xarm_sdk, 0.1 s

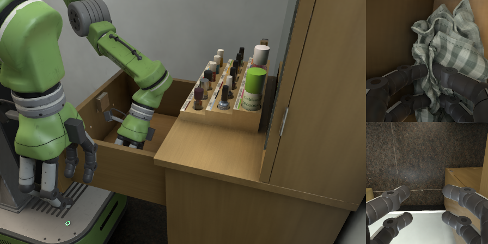R 452 -361 212, 0 0 -100, 0 100 0, 37, tips 19 -27 147, 18 27 147, -18 26 147, -18 -27 146. L 410 -146 30, -20 -53 -83, -11 85 -52, 0, tips 20 11 146, 18 -5 144, -18 -1 139, -18 13 146. Base. Camera 725 -613 564, -24 78 -57, 95 30 1
right.set_servo_cartesian([452.2, -361.2, 212.2, -179.9, -0.1, -180.0])
right.set_gripper_position(252)
right.move_thumb(18.7, -26.8, 146.6)
right.move_index(18.4, 26.6, 146.8)
right.move_middle(-18.4, 26.2, 146.7)
right.move_ring(-18.4, -26.7, 146.5)
left.set_servo_cartesian([409.5, -145.9, 29.6, -148.0, -12.9, 179.3])
left.set_gripper_position(0)
left.move_thumb(19.8, 10.6, 146.2)
left.move_index(18.4, -5.4, 144.1)
left.move_middle(-18.4, -1.3, 139.3)
left.move_ring(-18.4, 12.9, 146.3)
base.move(0.0, 0.0, 0.0)

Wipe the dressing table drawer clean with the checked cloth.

right.set_servo_cartesian([453.0, -361.6, 211.2, -180.1, -0.2, -180.0])
right.set_gripper_position(253)
right.move_thumb(18.7, -27.2, 146.7)
right.move_index(18.4, 26.6, 146.9)
right.move_middle(-18.4, 25.8, 146.2)
right.move_ring(-18.4, -26.8, 146.4)
left.set_servo_cartesian([372.5, -147.4, 22.7, -147.3, -27.1, 181.4])
left.move_thumb(18.7, -21.6, 126.2)
left.move_index(18.4, 32.1, 115.2)
left.move_middle(-18.4, 27.3, 121.1)
left.move_ring(-18.4, -29.2, 115.6)
base.move(0.0, -0.1, 0.0)
